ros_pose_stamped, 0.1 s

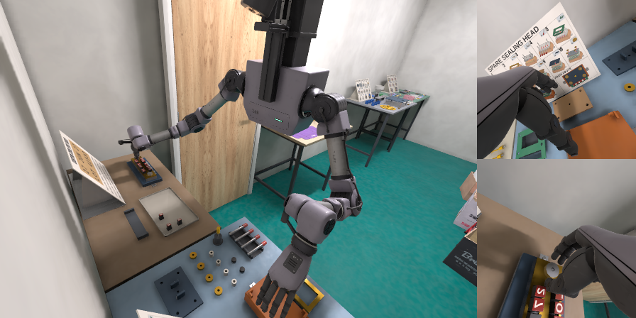R 361 -710 60, 0 0 -100, -37 -93 0, 35, tips 14 22 124, 23 72 125, 5 72 126, -11 41 65, -27 38 58. L 487 386 198, 0 0 -100, -100 0 0, 96, tips 15 12 123, 26 -105 124, 5 -106 125, -16 -106 122, -40 -102 103. Base. Camera 838 516 795, -65 -56 -51, -69 72 8
right_pose: {position: {x: 0.3613, y: -0.7100, z: 0.0604}, orientation: {x: -0.982, y: 0.189, z: 0.002, w: 0.000}}
right_gripper: {position: 0.0353}
right_thumb: {thumb_x: 0.0142, thumb_y: 0.0217, thumb_z: 0.1239}
right_index: {index_x: 0.0228, index_y: 0.0723, index_z: 0.1253}
right_middle: {middle_x: 0.0050, middle_y: 0.0718, middle_z: 0.1256}
right_ring: {ring_x: -0.0114, ring_y: 0.0405, ring_z: 0.0649}
right_little: {little_x: -0.0271, little_y: 0.0379, little_z: 0.0582}
left_pose: {position: {x: 0.4866, y: 0.3858, z: 0.1979}, orientation: {x: 0.707, y: -0.707, z: 0.000, w: 0.000}}
left_gripper: {position: 0.0960}
left_thumb: {thumb_x: 0.0150, thumb_y: 0.0120, thumb_z: 0.1231}
left_index: {index_x: 0.0259, index_y: -0.1054, index_z: 0.1244}
left_middle: {middle_x: 0.0050, middle_y: -0.1062, middle_z: 0.1253}
left_ring: {ring_x: -0.0161, ring_y: -0.1063, ring_z: 0.1217}
left_little: {little_x: -0.0397, little_y: -0.1020, little_z: 0.1032}
base: {forward: 0.0000, left: 0.0000, turn_left: 0.000}

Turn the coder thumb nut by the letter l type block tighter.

right_pose: {position: {x: 0.3620, y: -0.7092, z: 0.0614}, orientation: {x: -0.982, y: 0.189, z: 0.001, w: 0.000}}
right_gripper: {position: 0.0370}
right_thumb: {thumb_x: 0.0162, thumb_y: 0.0197, thumb_z: 0.1249}
right_index: {index_x: 0.0228, index_y: 0.0720, index_z: 0.1252}
right_middle: {middle_x: 0.0050, middle_y: 0.0716, middle_z: 0.1255}
right_ring: {ring_x: -0.0115, ring_y: 0.0405, ring_z: 0.0655}
right_little: {little_x: -0.0273, little_y: 0.0376, little_z: 0.0595}
left_pose: {position: {x: 0.4868, y: 0.3860, z: 0.1984}, orientation: {x: 0.707, y: -0.707, z: 0.001, w: 0.000}}
base: {forward: 0.0001, left: -0.0002, turn_left: 0.000}
